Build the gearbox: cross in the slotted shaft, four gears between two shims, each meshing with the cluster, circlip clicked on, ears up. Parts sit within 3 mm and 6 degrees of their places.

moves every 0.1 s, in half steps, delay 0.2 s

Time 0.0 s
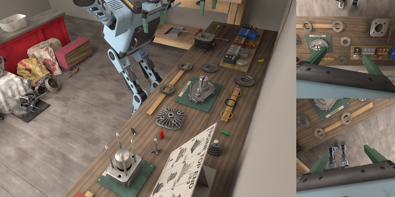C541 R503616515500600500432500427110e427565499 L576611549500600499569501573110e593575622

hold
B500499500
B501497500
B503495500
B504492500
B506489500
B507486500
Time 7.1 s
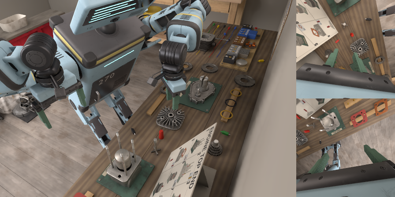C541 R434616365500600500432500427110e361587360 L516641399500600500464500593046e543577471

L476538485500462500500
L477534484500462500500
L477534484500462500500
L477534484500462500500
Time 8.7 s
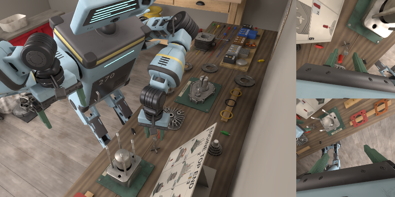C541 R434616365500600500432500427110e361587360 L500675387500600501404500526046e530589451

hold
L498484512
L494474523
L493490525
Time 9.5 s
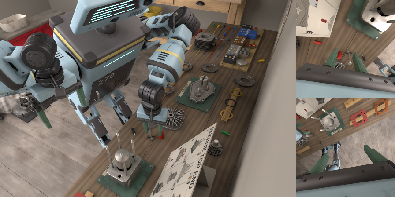C541 R434616366500600500432500427110e361587360 L498674392500600500404500527046e531586453

hold
hold
hold
L497500503500506500500
L498498506500512500500
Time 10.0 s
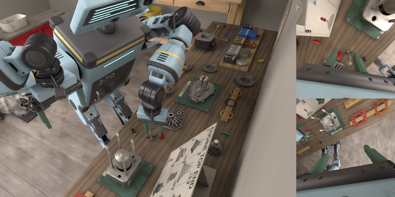C541 R434616365500600500432500427110e361587360 L498674393500600500403500526046e531586453

L498494512500520500500
L496492517500528500500
L495492519500532500500
L496490520500534500500
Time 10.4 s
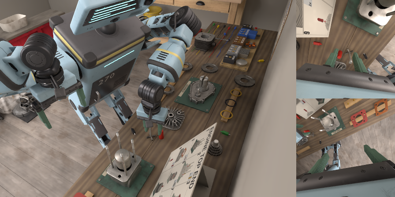C541 R434616365500600500432500427110e361587360 L498674395500600500407500537046e532586454

L495490519500534500500
L495492519502534501500
L495492519502532501500
L495492519500532500500
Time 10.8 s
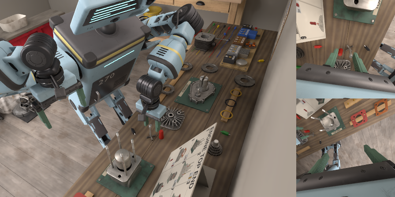C541 R434616365500600500432500427110e361587360 L497672399500600500420500559046e535585457

L496494517500534500500
L497496516500534500500
L496502515500530500500e506496508
L496508515500526500500
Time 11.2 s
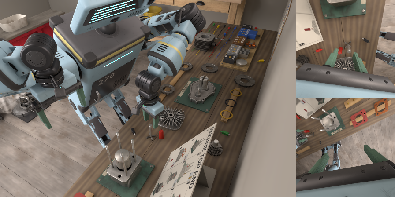C541 R434616365500600500432500427110e361587360 L496670403500600500437500578046e538585459

L497518513502516501500
L498526509
L499520504
L499506502
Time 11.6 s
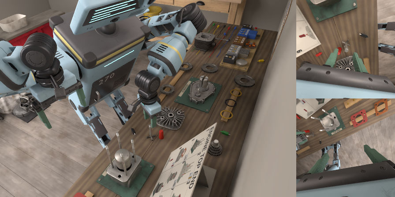C541 R434616365500600500432500427110e361587360 L495673406500600500450500587046e539585460

hold
hold
hold
L500512500
L499522502
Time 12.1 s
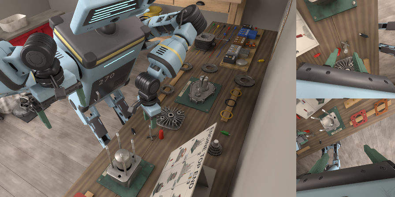C541 R434616365500600500432500427110e361587360 L495675406500600501450500587046e539586459

L499528502
L500530500
L500528500
L500522500
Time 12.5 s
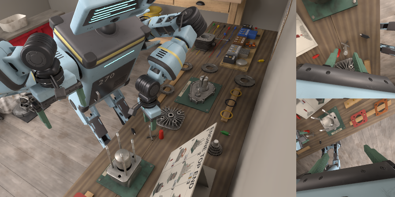C541 R434616365500600500432500427110e361587360 L495678406500600501450499587046e539588458

L500514500
hold
hold
L500498500500500500460
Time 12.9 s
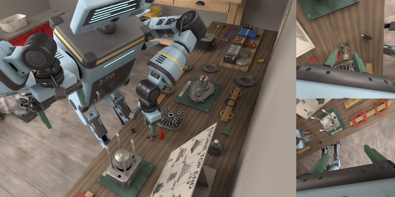C541 R434616365500600500432500427110e361587360 L495683406500600501450499587046e539591456

L500498500500500500460
L500500500500500500464
hold
hold
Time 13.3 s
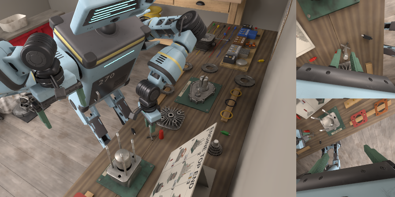C541 R434616365500600500432500427110e361587360 L495683406500600501450500587022e539591456

hold
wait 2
L500484500
L502462501
L508436506e505462525
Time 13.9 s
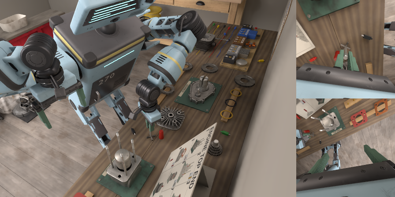C541 R434616365500600500432500427110e361587360 L495683406500600501450500587013e539591456

L514420517500498500500e511448540
L533430535500490500500
L549456553500482500500
L564476568500480500500
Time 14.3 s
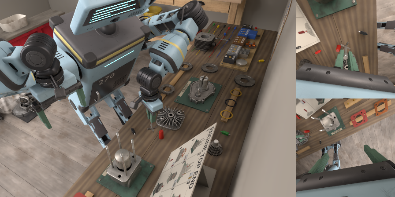C541 R434616365500600500432500427110e361587360 L497669409500600500449500586013e540584462

L569486574500480500500
L570488575500478500500
L570488575501478498500e554510596
L570488575501478498500e556526602
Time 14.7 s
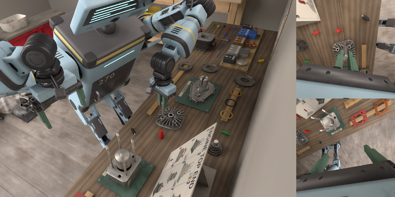C541 R434616365500600500432500427110e361587360 L511664424500600499436500577013e551578479

L572490577502478501500e548534606
L572488577502478501500e537530610
L570488575501480498500e531538613
L570488575501480498500e521542613
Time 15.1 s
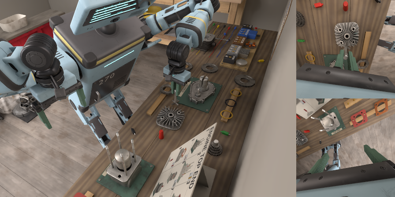C541 R434616365500600500432500427110e361587360 L527661441499600500424500565013e562582502

L572488577501478498500e514554612
L572488577501478498500e503548611
L572488577501478498500
L572488577501478498500e484546598
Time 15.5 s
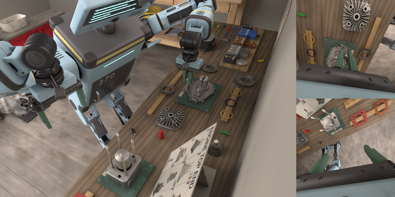C541 R434616365500600500432500427110e360587360 L542658458500600500415500552013e567592527

L570488575502478501500e481554593
L570488573502480501500e475544581
L566488567501482498500e473530568
L549490553501486498500
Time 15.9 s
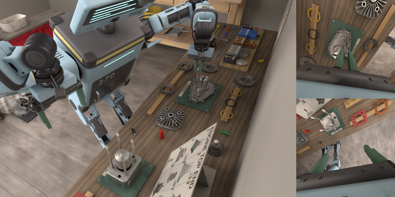C541 R434616365500600500432500427110e360587360 L557656475499600500407499537013e564603549

L532494534501490498500
L517498517
L507498504500498500500
hold
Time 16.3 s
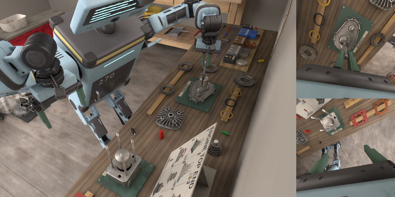C541 R434616365500600500432500427110e361587360 L567655485500600500404500528013e559608561

hold
hold
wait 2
L498512499
L498524496
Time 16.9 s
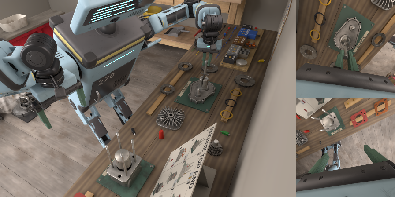C541 R434616365500600500432500427110e361587360 L567654485500600500404500528013e559608561

L498524496
L498520499
L500518500
L500518500
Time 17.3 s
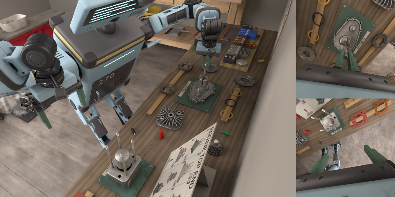C541 R434616365500600500432500427110e361587360 L567659485500600500404500528013e559609561

L500524500
L500532500
L499536502
L499534502
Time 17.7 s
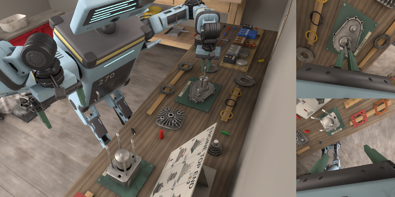C541 R434616365500600500432500427110e361587360 L567664485500600500404500528013e559611561

L498532499
L498528499
L500516500
hold
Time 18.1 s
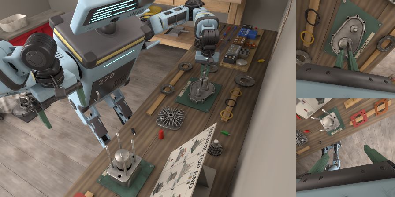C541 R434616365500600500432500427110e361587360 L567671485500600500404500528013e559613561

hold
L500502500500500500520
hold
hold
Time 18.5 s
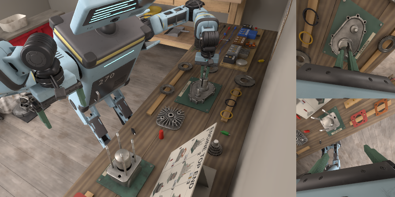C541 R434616365500600500432500427110e361587360 L567673485500600500404500528013e559613561

hold
hold
hold
L498482499
L498464493
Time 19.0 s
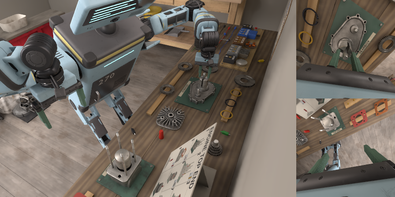C541 R434616365500600500432500427110e361587360 L567673485500600500404500528033e559613561

L499458466500496500500e514468470
L498462436500490500500e528456438
L496478414500486500500
L494498400500484500517
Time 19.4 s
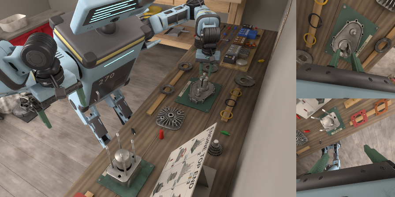C541 R434616366500600500432500427110e361587360 L567666480500600500403500526033e561610558

L494510397500484500500
L494512397500484500500
L494514397500482500500
L494514397498482499500e506486394
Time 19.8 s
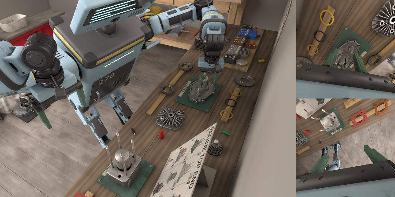C541 R434616365500600500432500427110e361587360 L566665458500600500401500514050e568602537

L494512397498484499500e500490396
L495512398498484499500e494498397
L495514398498484499500e489504400
L494514397498484499500e483510401
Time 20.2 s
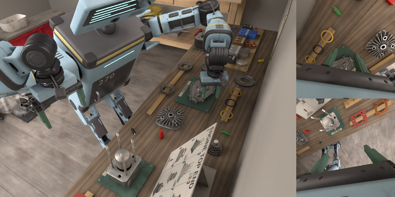C541 R434616365500600500432500427110e361587360 L564668435500600501400500501050e570600513

L494512397498484499500e476512397
L494514397500484500500e469516402
L494512397500484500500e462518402
L494514400498484499500
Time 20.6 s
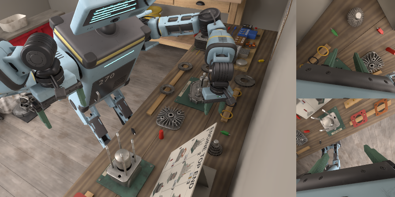C541 R434616365500600500432500427110e361587360 L563671413500600501401500488050e566601491

L495524411498484499500
L498532423498486499500
L500538456
L501538483
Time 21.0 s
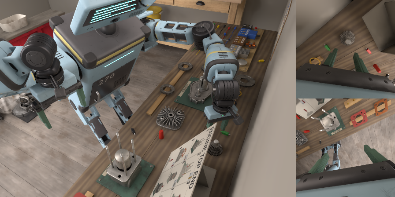C541 R434616365500600500432500427110e361587360 L562675392500600500403500476050e556607469

L504524498
hold
hold
hold
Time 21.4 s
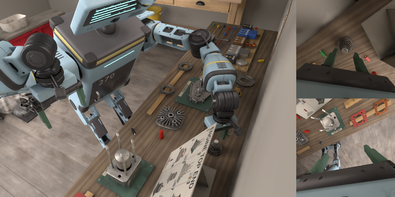C541 R434616365500600500432500427110e361587360 L562681388500600500403500475050e552613462

hold
L504512501
L506526499
L504534498
L501528498
